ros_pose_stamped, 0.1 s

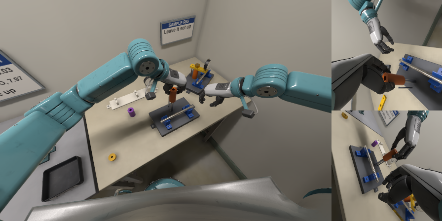R 450 -226 926, 20 -6 -98, 60 80 7, 26, tips 15 26 125, 22 67 126, 4 66 126. L 495 -76 965, 31 4 -95, -15 99 0, 23, tips 14 -27 124, 21 -66 125, 4 -64 125. Base. Head -6 55. Camera 157 -8 1309, 57 -6 -82, -10 -99 0
right_pose: {position: {x: 0.4505, y: -0.2257, z: 0.9260}, orientation: {x: 0.316, y: 0.943, z: 0.003, w: 0.105}}
right_gripper: {position: 0.0255}
right_thumb: {thumb_x: 0.0148, thumb_y: 0.0264, thumb_z: 0.1245}
right_index: {index_x: 0.0218, index_y: 0.0674, index_z: 0.1261}
right_middle: {middle_x: 0.0044, middle_y: 0.0664, middle_z: 0.1258}
left_pose: {position: {x: 0.4948, y: -0.0759, z: 0.9648}, orientation: {x: -0.072, y: 0.985, z: 0.010, w: 0.156}}
left_gripper: {position: 0.0228}
left_thumb: {thumb_x: 0.0144, thumb_y: -0.0271, thumb_z: 0.1240}
left_index: {index_x: 0.0211, index_y: -0.0658, index_z: 0.1254}
left_middle: {middle_x: 0.0036, middle_y: -0.0641, middle_z: 0.1247}
base: {forward: 0.0000, left: 0.0000, turn_left: 0.000}
head: {pan: -0.105, tilt: 0.955}

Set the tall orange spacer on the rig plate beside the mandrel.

right_pose: {position: {x: 0.4506, y: -0.2259, z: 0.9263}, orientation: {x: 0.316, y: 0.943, z: 0.004, w: 0.105}}
right_thumb: {thumb_x: 0.0147, thumb_y: 0.0266, thumb_z: 0.1245}
right_index: {index_x: 0.0223, index_y: 0.0672, index_z: 0.1261}
right_middle: {middle_x: 0.0044, middle_y: 0.0665, middle_z: 0.1258}
left_pose: {position: {x: 0.4938, y: -0.0758, z: 0.9578}, orientation: {x: -0.072, y: 0.985, z: 0.010, w: 0.156}}
left_gripper: {position: 0.0082}
left_thumb: {thumb_x: 0.0164, thumb_y: -0.0448, thumb_z: 0.1190}
left_index: {index_x: 0.0203, index_y: -0.0527, index_z: 0.1214}
left_middle: {middle_x: 0.0041, middle_y: -0.0597, middle_z: 0.1232}
